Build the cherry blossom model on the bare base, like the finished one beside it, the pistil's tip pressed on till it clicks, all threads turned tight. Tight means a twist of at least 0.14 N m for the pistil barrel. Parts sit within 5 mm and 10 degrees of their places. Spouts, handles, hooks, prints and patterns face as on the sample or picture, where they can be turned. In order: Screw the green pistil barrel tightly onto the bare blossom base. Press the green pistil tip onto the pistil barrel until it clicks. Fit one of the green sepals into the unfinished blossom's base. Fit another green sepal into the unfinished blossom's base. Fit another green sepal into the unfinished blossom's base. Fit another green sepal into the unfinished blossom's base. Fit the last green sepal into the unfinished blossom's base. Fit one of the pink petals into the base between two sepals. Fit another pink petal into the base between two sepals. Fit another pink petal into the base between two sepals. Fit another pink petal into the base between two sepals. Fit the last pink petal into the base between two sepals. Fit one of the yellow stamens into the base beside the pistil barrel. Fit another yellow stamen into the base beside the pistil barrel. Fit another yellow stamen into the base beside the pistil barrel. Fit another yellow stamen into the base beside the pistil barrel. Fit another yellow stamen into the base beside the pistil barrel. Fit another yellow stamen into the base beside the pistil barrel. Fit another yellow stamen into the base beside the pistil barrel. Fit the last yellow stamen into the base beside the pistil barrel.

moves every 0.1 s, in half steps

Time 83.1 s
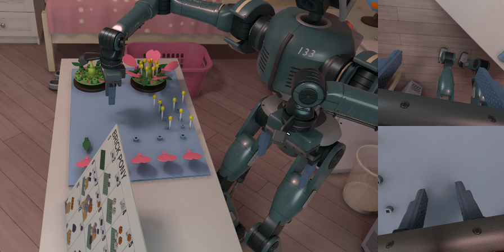C538 R454698526496600499474500597042e489633595 L568655413500600500436500577110e641612402

R517510436499606502500
R518508434499606502500
R518508434500604500500
R517508436500604500500
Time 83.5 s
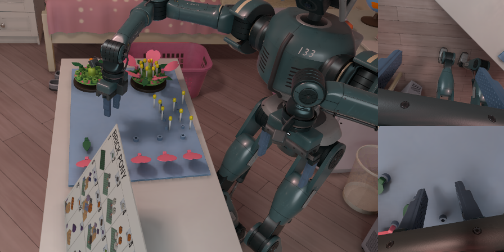C538 R457700512496600503548500588042e485633582 L568655414500600500436500577110e641612402

R519510437502604501500
R518510439502600501500
R515508442500590500500
R513506454500574500500
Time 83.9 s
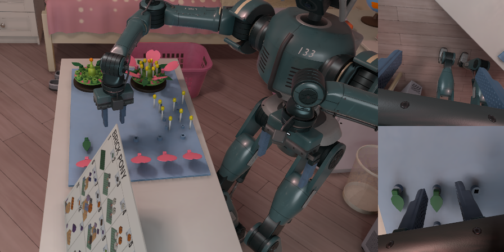C538 R461702500499600506593499538042e482635569 L568655413500600500436500577110e641612402

R509506472500550500500e498498468
R505506485500528500500
hold
hold
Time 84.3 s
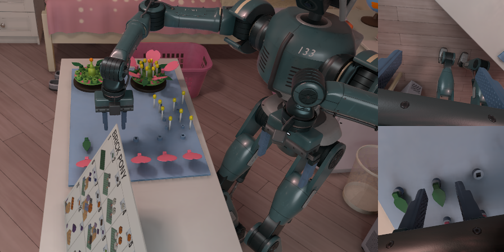C538 R462703497500600506598499520042e482635564 L568655414500600500436499577110e641611402

hold
R492510499499498502481
R485522499
R485532499
